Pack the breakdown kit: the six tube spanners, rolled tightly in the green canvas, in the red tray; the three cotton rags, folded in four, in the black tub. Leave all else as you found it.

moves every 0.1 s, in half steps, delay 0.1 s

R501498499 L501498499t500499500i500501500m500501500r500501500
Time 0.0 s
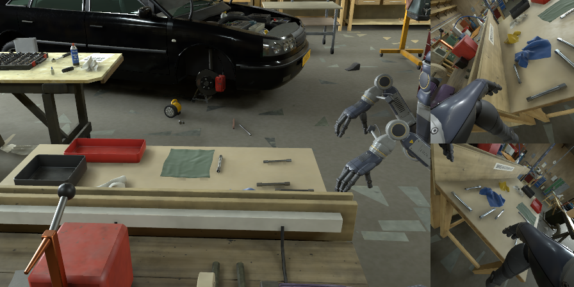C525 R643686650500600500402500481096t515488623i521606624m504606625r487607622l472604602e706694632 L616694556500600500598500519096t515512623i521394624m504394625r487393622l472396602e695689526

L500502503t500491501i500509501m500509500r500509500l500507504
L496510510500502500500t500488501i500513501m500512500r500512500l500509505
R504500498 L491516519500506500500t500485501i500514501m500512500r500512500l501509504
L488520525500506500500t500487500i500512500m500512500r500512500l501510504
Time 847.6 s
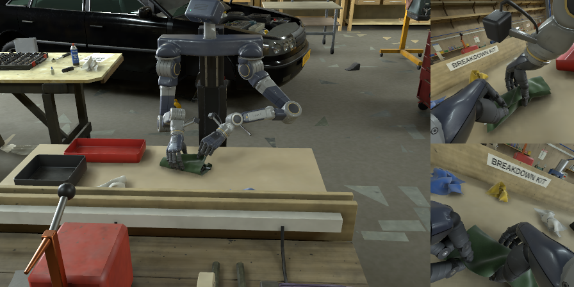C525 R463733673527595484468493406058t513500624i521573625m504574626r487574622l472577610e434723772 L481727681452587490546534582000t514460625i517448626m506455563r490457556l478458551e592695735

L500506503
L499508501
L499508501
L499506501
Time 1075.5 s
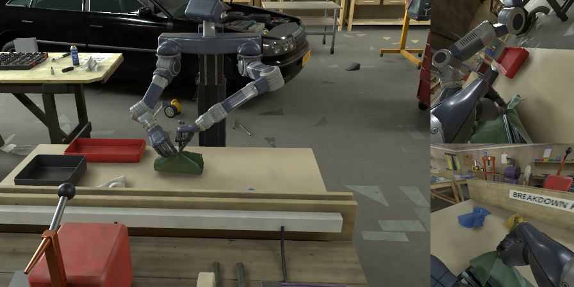C525 R456704649558582502517491402000t514541625i519554626m504551625r487547622l472549610e409698743 L460713678468592477593525474000t509457625i517450625m506455563r490457556l478458551e564644712

R502490504 L502490504499500501500
R502490504 L501490501
R502490504 L501492501
L501492501
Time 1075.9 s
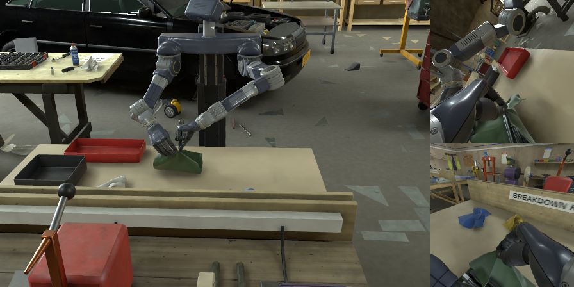C525 R457702649558582502517491402000t514541625i519554626m504551625r487547622l472549610e409697743 L460712678468592477593526474000t509457625i517450625m506455563r490457556l478458551e565643712

R501494501
R501494501
L502496504
hold
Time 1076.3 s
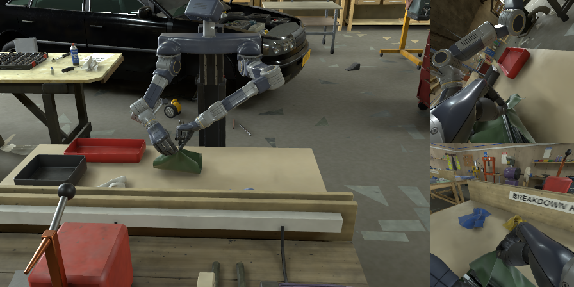C525 R457702649558582502517491402000t514541625i519554626m504551625r487547622l472549610e409697743 L460712678468592477593526474000t509457625i517450625m506455563r490457556l478458551e565643712

hold
hold
hold
hold
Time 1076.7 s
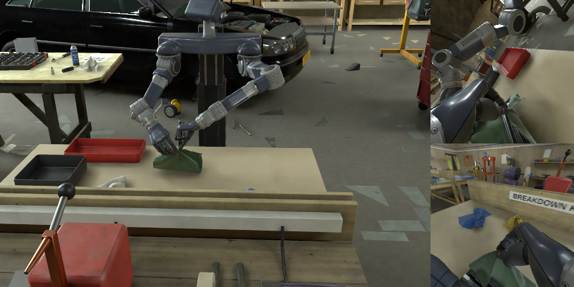C525 R457702649558582502517491402000t514541625i519554626m504551625r487547622l472549610e409697743 L460711678468592477593526474000t509457625i517450625m506455563r490457556l478458551e565642712

hold
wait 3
R500502503 L500502503500498500500
R500508503 L500508503
R500510503501500501500 L502510504
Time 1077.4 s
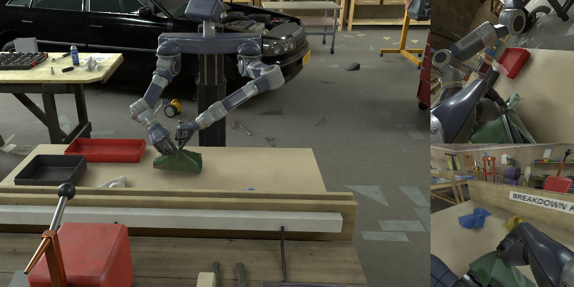C525 R457703649558582502517491402000t514541625i519554626m504551625r487547622l472549610e409697743 L460712678468592477593526475000t509457625i517450625m506455563r490457556l478458551e565643712

R502510504 L502508504
R502506504500500500500 L502504504
hold
hold
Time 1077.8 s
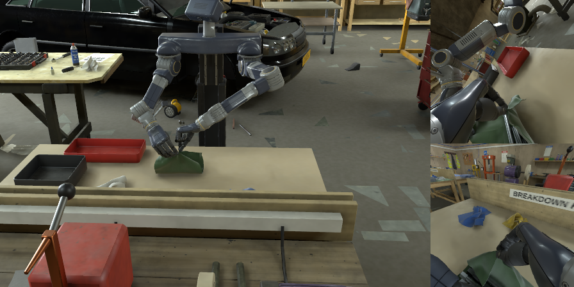C525 R457705649558582503517492402000t514541625i519554626m504551625r487547622l472549610e409698744 L460714678468592477593526475000t509457625i517450625m506455563r490457556l478458551e565644712

hold
R501496501
hold
hold
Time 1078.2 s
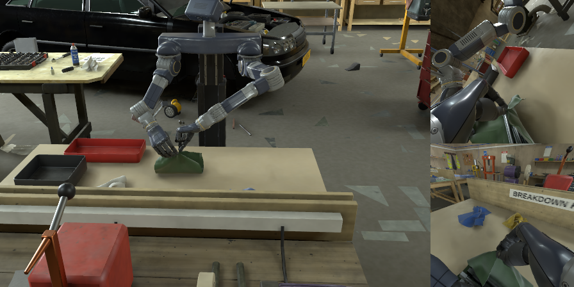C525 R456705649558582503517492402000t514541625i519554626m504551625r487547622l472549610e409698744 L460714678468592477593526475000t509457625i517450625m506455563r490457556l478458551e565644712

hold
hold
R500488503 L501488501
R500478503500498500500 L501478501501498501500
R501468501 L502468504501496501500
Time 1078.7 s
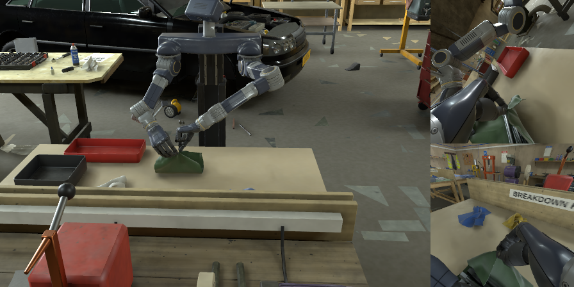C525 R456703649558582503517492402000t514541625i519554626m504551625r487547622l472549610e409697743 L460713678468592477593526475000t509457625i517450625m506455563r490457556l478458551e565643712

R503462503500496500500 L502462504499496501500
R503458503 L501460501499494501500
R502460504500496500500 L501460501
R500460503499496499500 L501460501500496500500
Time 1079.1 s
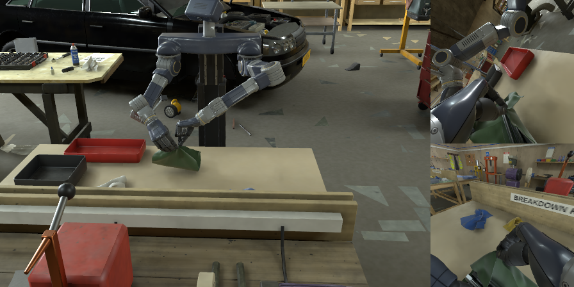C525 R457696649557582504519492402000t514541625i519554626m504551625r487547622l472549610e408693740 L460705678469592476594527478000t509457625i517450625m506455563r490457556l478458551e566636713

R501460501499496499500 L502462504500496500500
R501462501 L502464504500496500500
R500466503500498500500 L501466501500496500500
R500474503500498500500 L501472501
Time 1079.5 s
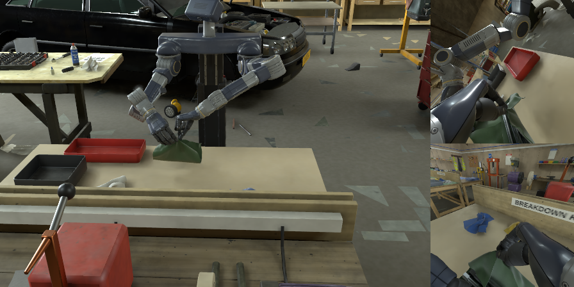C525 R457688649558582505521491403000t514541625i519554626m504551625r487547622l472549610e407689737 L460698678470592475595526481000t509457625i517450625m506455563r490457556l478458551e565629714

R501482501500498500500 L502482504501498501500
R503490503
L501494501
hold
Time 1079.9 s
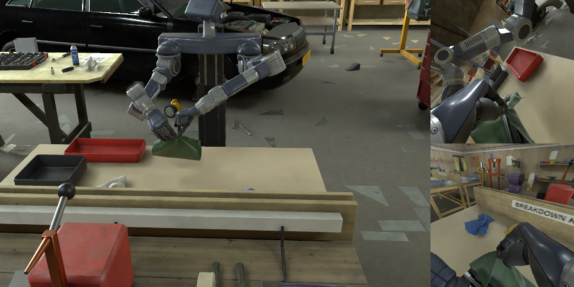C525 R457685649558582506523491403000t514541625i519554626m504551625r487547622l472549610e407688736 L460695678470592475595527483000t509457625i517450625m506455563r490457556l478458551e566628715

hold
R500496503
L502498504 B499499500
B497494500
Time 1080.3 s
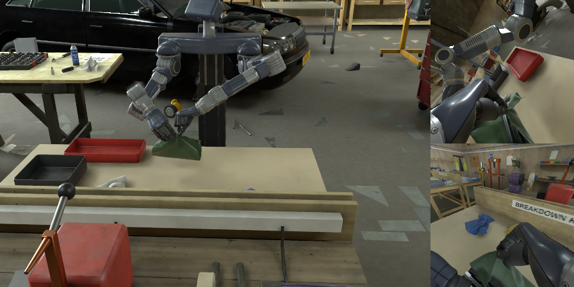C525 R457685649558582506523491403000t514541625i519554626m504551625r487547622l472549610e407688736 L460695677470592475595527483000t509457625i517450625m506455563r490457556l478458551e565628715

B493486500
B488477500
L493496507499500499500 B483468500
B480461500
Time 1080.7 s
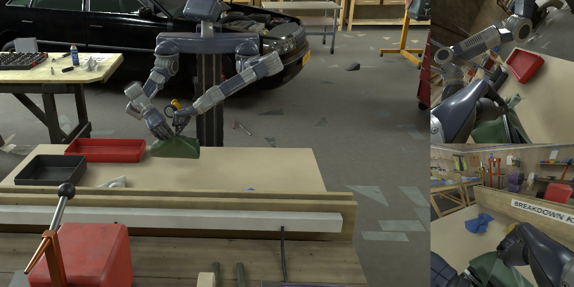C525 R451685653557582506523492403000t514541625i519554626m504551625r487547622l472549610e398688742 L454695681469592475595527483000t509457625i517450625m506455563r490457556l478458551e557628720

L495496506 B477455500
B474450499
B471446499
B469443500
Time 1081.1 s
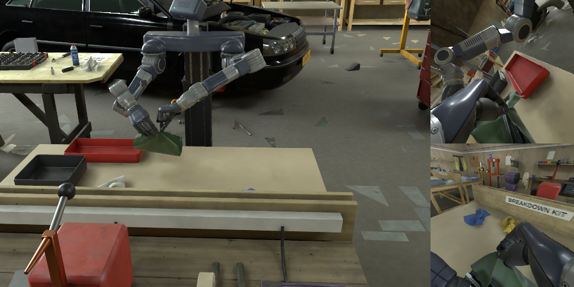C525 R430685665557582506522492403000t514541625i519554626m504551625r487547622l472549610e377688754 L433695694470592475595527482000t509457625i517450625m506455563r490457556l478458551e536628733

B469441500
B468440500
B468440500
B469442500
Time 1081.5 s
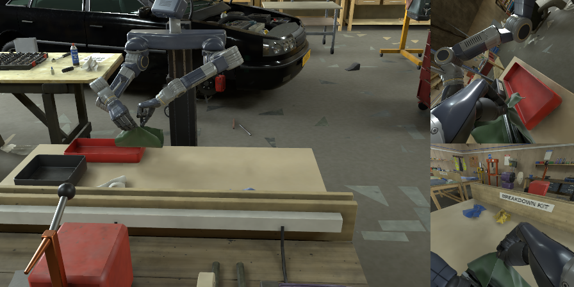C525 R404685681558582506523491403000t514541625i519554626m504551625r487547622l472549610e352688770 L408695709470592475595526482000t509457625i517450625m506455563r490457556l478458551e510628748

B471445500
B474449500
B476454500
B479460499
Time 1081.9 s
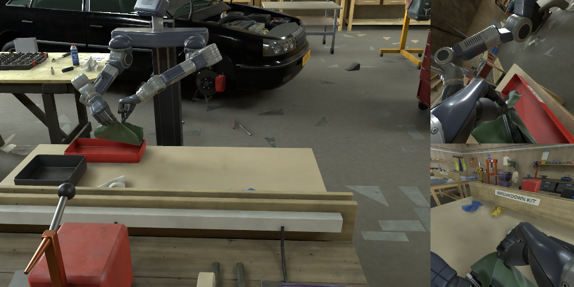C525 R381685695558581506522491403000t514541625i519554626m504551625r487547622l472549610e330688783 L385695723470592475595526482000t509457625i517450625m506455563r490457556l478458551e488628762

B483467499
B487475500
B491483500
B495491500
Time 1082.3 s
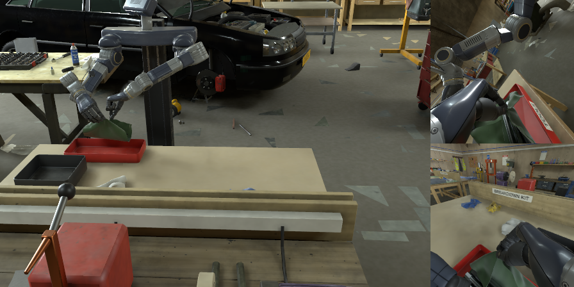C525 R368685703558581506522491403000t514541625i519554626m504551625r487547622l472549610e319688790 L372695731470592475595526482000t509457625i517450625m506455563r490457556l478458551e477628768

hold
hold
hold
hold
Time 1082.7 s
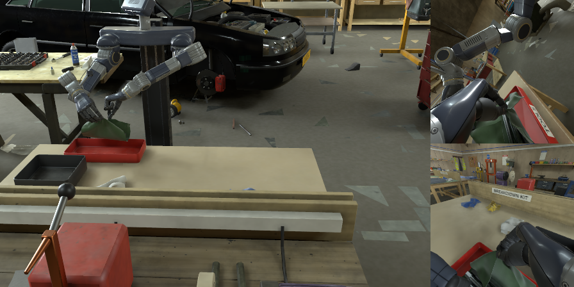C525 R368685703557582506522492403000t514541625i519554626m504551625r487547622l472549610e318688790 L371695731470592475595526482000t509457625i517450625m506455563r490457556l478458551e476628769

hold
hold
hold
hold
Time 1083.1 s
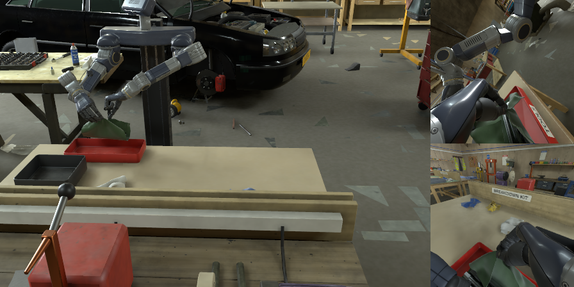C525 R367685704558582506522491403000t514541625i519554626m504551625r487547622l472549610e318688790 L371695732470592475595526482000t509457625i517450625m506455563r490457556l478458551e476628769

R503498503 L503498503
hold
R500498503 L500500503
R500504503 L500504503
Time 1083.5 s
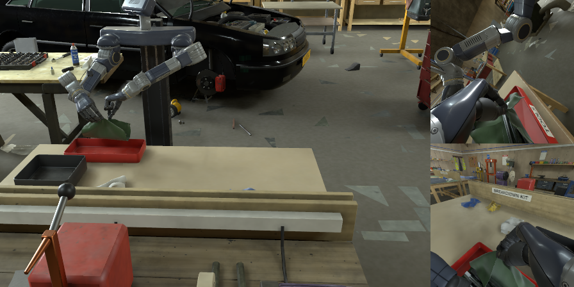C525 R367685704558582506522491403000t514541625i519554626m504551625r487547622l472549610e318688791 L371695732470592475595526482000t509457625i517450625m506455563r490457556l478458551e476628769

R499514501 L500512503
R499520501 L499520501
R499524501 L497524500
R497526503 L497526500
